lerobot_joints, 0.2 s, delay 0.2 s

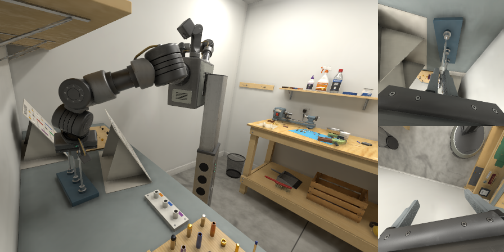R joints -2 133 5 111 -74 40 119, 359 -530 1316, 0 0 -100, 0 100 0, 110. L joints 82 116 -107 91 -47 37 33, 230 666 1038, 48 -39 -78, 63 77 0, 12. Torso joints 870. Base. Camera -301 1072 1341, 29 -92 -28, -94 -33 9
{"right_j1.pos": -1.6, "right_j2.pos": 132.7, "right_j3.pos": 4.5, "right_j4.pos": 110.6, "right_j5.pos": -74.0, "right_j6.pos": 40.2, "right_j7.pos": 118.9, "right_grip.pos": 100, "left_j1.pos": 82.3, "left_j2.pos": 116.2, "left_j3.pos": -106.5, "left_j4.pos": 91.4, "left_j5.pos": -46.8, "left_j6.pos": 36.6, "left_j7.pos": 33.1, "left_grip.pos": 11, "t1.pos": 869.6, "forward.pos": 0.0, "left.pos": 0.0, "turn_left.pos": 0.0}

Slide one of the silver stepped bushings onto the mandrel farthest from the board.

{"right_j1.pos": -1.6, "right_j2.pos": 132.6, "right_j3.pos": 4.5, "right_j4.pos": 110.7, "right_j5.pos": -74.0, "right_j6.pos": 40.1, "right_j7.pos": 119.0, "right_grip.pos": 100, "left_j1.pos": 94.0, "left_j2.pos": 110.8, "left_j3.pos": -131.8, "left_j4.pos": 84.1, "left_j5.pos": -32.7, "left_j6.pos": 35.9, "left_j7.pos": 32.1, "left_grip.pos": 8, "t1.pos": 870.3, "forward.pos": 0.1, "left.pos": 0.0, "turn_left.pos": 0.0}
